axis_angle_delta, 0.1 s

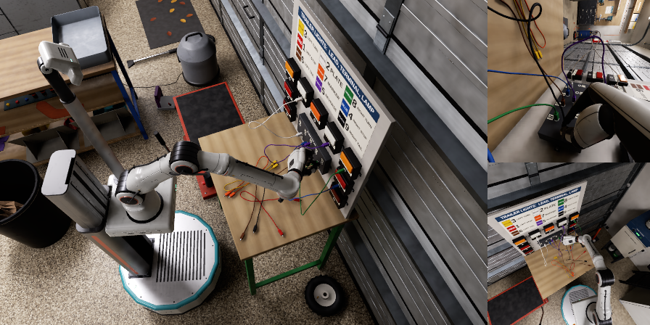R 841 126 181, 79 26 -55, -31 95 0, 0, tips 21 52 177, 23 81 178, 9 65 89, -14 62 79, -31 60 72. Base. Camera 557 -707 1564, -2 53 -85, 100 -5 -5

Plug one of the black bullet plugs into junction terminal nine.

position: 0.4 0.1 0.0; rotation: 0.20 -0.93 -0.31 0.1; thumb: 0.2 1.2 -0.4; index: 0.1 -1.1 -0.3; middle: 0.0 0.0 0.0; ring: 0.0 0.0 0.0; little: 0.0 0.0 0.0
base: 0.0 0.0 0.0
